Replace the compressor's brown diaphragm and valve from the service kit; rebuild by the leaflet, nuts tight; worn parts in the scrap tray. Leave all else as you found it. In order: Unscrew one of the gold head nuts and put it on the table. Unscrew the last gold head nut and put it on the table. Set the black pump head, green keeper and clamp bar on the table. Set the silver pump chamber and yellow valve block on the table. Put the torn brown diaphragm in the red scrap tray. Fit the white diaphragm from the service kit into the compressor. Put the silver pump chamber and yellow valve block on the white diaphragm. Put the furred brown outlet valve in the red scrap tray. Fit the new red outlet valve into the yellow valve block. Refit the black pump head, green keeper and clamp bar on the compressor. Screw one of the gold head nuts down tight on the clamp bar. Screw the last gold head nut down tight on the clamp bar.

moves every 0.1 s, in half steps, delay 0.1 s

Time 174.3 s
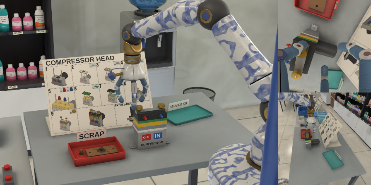C521 R494658642500600500489500599069t500454647i535520646m465520647e556568595

R548500500t500507499
R541500481
R530500469t500497501
R515500465t500494501
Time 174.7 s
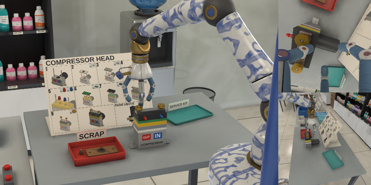C521 R502658642499600500489500599060t500467645i535520646m465520647e561564593

R500500465t500491502
R483502472t500490502
R471500485t500492502
R464500502t500496501
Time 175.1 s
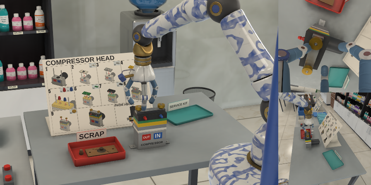C521 R502659636500600500488500599066t500458647i535520646m465520647e560563591

R464500516
R473500527
R485500535t500505499
R502500534t500508499
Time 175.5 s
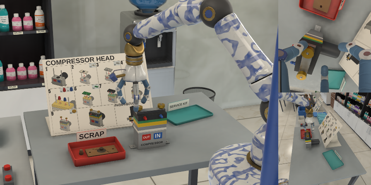C521 R495658638500600500488500599071t500451648i535520646m465520647e556567593

R519500529t500510498
R535500515t500509499
R548500500t500506499
R541500481
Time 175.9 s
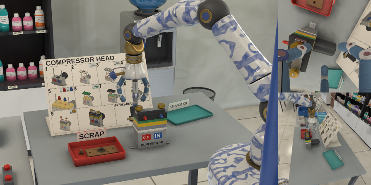C521 R498659644500600500489500599062t500464646i535520646m465520647e558566595

R530500469t500497501
R515500465t500495501
R502500465t500492502
R497500476t500491501
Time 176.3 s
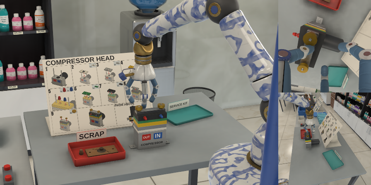C521 R504658639500600500488500599061t500466645i535520646m465520647e562563592

R497500489t500492501
Rt500494500
Rt500499500
R498500499t500502500
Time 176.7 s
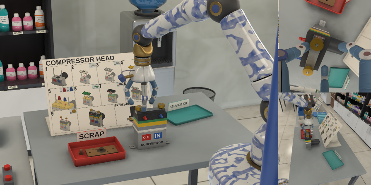C521 R503659636500600500488500599067t500457647i535520646m465520647e562562590

R487500496
R474500496
R465500504
R463500518t500502500
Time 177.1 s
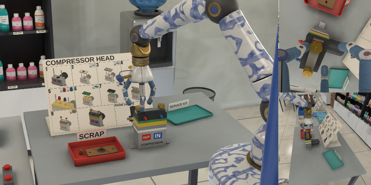C521 R501659636500600500488500599067t500457647i535520646m465520647e560563591

R472500529t500505499
R485500537t500507499
R504498537t500509499
R519498529t500509499
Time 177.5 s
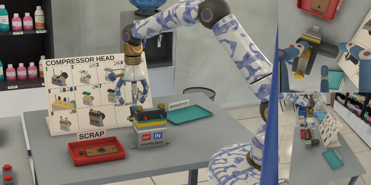C521 R494659641500600500488500599068t500455647i535520646m465520647e555568595

R534500512t500506499
R539500497
R534500483t500499500
R529500471t500495501
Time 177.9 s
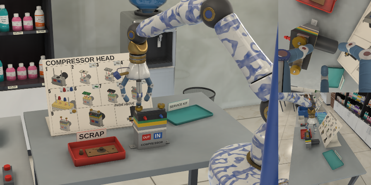C521 R501659643500600500488500599061t500466645i535520646m465520647e560565594

R514500467t500493502
R500500465t500491502
R481500473t500491502
R469500486t500492501
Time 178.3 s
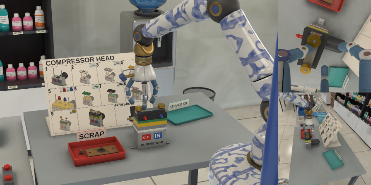C521 R504659637500600500488500599063t500463646i535520646m465520647e562562591

R463500504
R463500518
R473500527t500502500
R483500535t500506500
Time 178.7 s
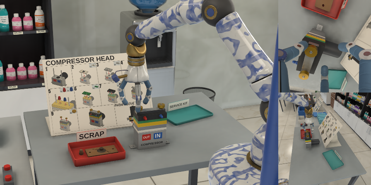C521 R497659637500600500488500599070t500452647i535520646m465520647e557565592

R502500534t500508500
R520500531t500510499
R539500529t500509499
R559500526t500508499
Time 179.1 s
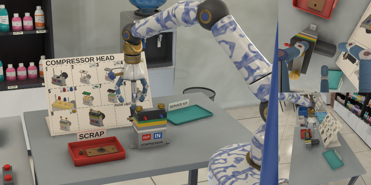C521 R495659643499600500489500599066t500459647i535520646m465520647e557568596

R557498496
R539498466t500498500
R518498447t500497500
R496498443t500497500
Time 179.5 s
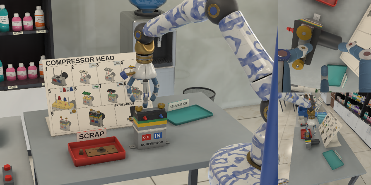C521 R505659643499600500488500599063t500462647i535520646m465520647e562563593

R475500443t500498500
R464500447
R474500469
R489500488
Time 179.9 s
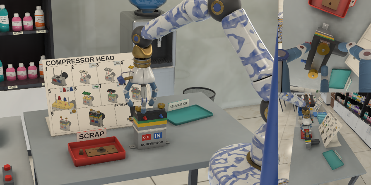C521 R502659631500600500488500599065t500459646i535520646m465520647e561561588

hold
hold
R502498501t500503500i498499500m502499500
Rt500508500i493496500m507496500
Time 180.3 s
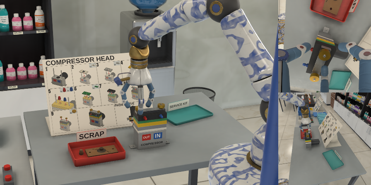C521 R500659629500600500488500599065t500459646i535520646m465520647e561561587

Rt500512500i490494500m510494500
R500500500500492500500t500512500i490494500m510494500
R500500500500456500500t500502500i499499500m501499500
R502500501500418500500t500504499i494497498m506496498
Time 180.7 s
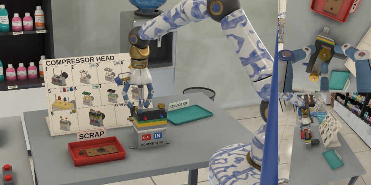C521 R500659629500600500482500598043t500471647i526515646m474515647e561561587

R502500501501400498500t500502500i498499500m502499500
R500500500501394498500t500504500i496498500m504498500
R498500501500394500500m502499501
R499500502498394499500t500504499i495497499m505497499e517504526
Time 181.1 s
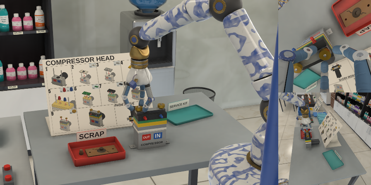C521 R500659629500600500422500562037t500474646i523514646m477513646e563561590

R500500500499394498500t500501500i499499500m501499500
R500500500501394498500t500503499i496498499m505497498
R500500500500394500500t500499501i501500501m499501501
R502498501500400500500
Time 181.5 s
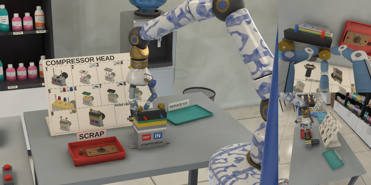C521 R500659629500600500400500490030t500476646i520512646m480511646e566562595

R502498501501438498500
R500500500501476498500
hold
hold
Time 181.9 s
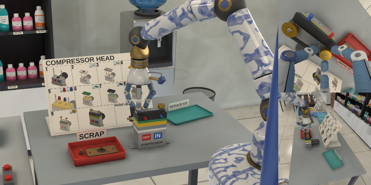C521 R500659629500600500411500454033t500475647i521512647m479512647e568562598

R501500498t500503500i497499500m503498500
Rt500506500i496498500m505497500
Ri495498500
R500500500500502500500t500506500i496497500m505497500
R500500500500504500500t500502499i498499499m503498499
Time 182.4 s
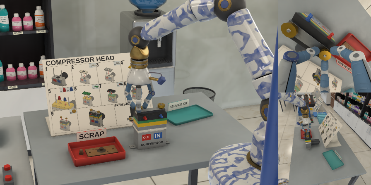C521 R500659629500600500411500454025t500480647i518511647m482510647e568562598

R500500500499510502500t500507497i492495496m509495495
R500500500499540502500t500512494i485492492m516491491
R500498500500572500500t500515492i481490489m519489488
R500498500500590500500t500514493
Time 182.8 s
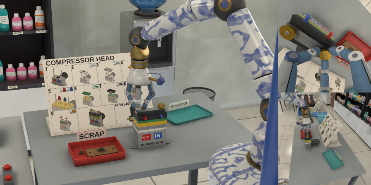C521 R500659629500600500406500466021t500482646i517508646m485510646e567562597

R500498500499594502500i480493490m516487490
R499498498499594502500t500508496i485498494m510490494
R498498499500594500500m509489494
R500498500502594501500i485499494
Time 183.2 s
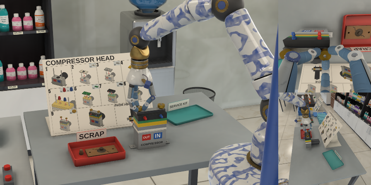C521 R500659629500600500408500539020t500482646i518506646m486511646e564561593

R500498500502594501500t500510496i484499494m511489493
R500498500499594502500i485500494m510489494
R500498500499592502500t500509496i484501494m510488493
R500498500502594501500t500511495i483500493m512486492
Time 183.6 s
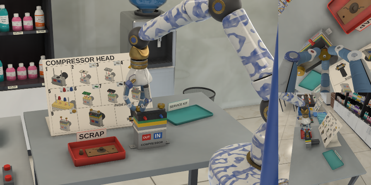C521 R500659629500600500452500588020t500482646i517506646m485511646e562561589

R500498500502594501500t500512494i480500491m513485490
R500498500499594502500t500513493i478499490m515483489
R500498500499590502500m514482489
R500498500500570500500t500513494i478500490m514481489
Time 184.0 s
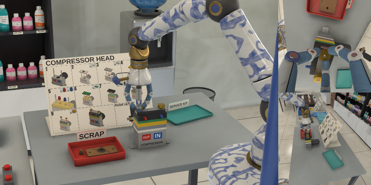C521 R500659629500600500509500600020t500483646i517506646m486512646e560561586

R501498498500546500500i482496491m512481489
R500500500500496500500
Ri484493491m511480489
hold
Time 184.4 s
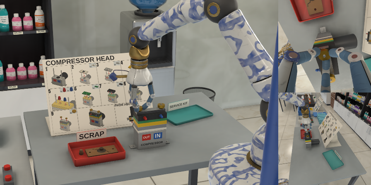C521 R500659629500600500538500592019t500482646i513511645m487511646e559561585

hold
Ri486492492
Rt500512494i488493494m511484491
Rt500505498i495497498m505493497
Rt500499500i500501500m499500500
Rt500499500i501501500m499500500
Rt500498500m498500500
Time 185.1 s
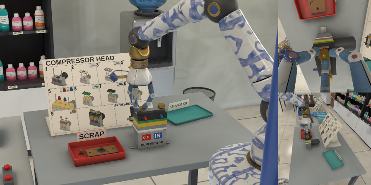C521 R500659630500600500534500594022t500480646i514511646m485512646e559561585

Rt500498500i501501500m498500500
R500498500t500496500i504502500m495501500
R500488500t500490500i512505500m488505499
R502472499t500485500i516507501m485507500
R509444497t500482500i518508501m483508500
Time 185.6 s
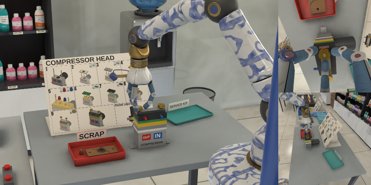C521 R500657629500600500534500594037t500473646i521515646m478514646e559561585

R521420494i513506501
R539414487m493504500
R558422482
R553442483
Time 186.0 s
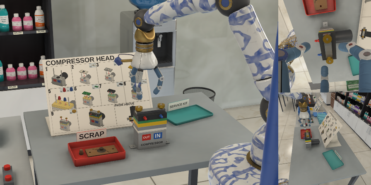C521 R506642627499600500534500594068t500458646i536521647m464521646e566555581

R537462488i501500500
R518480495
hold
hold
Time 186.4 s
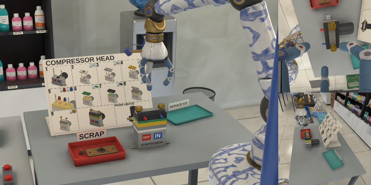C521 R513635625499600500534500594069t500457646i537521647m463522646e574551576

hold
hold
hold
hold
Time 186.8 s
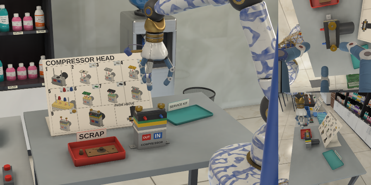C521 R513635625500600500534500594069t500457646i537521647m463522646e574551576

hold
hold
hold
hold
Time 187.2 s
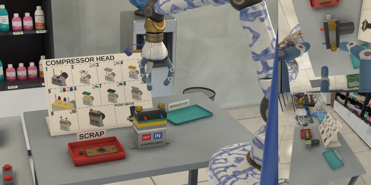C521 R513635625500600500534500594069t500457646i537521647m463522646e574551576

done
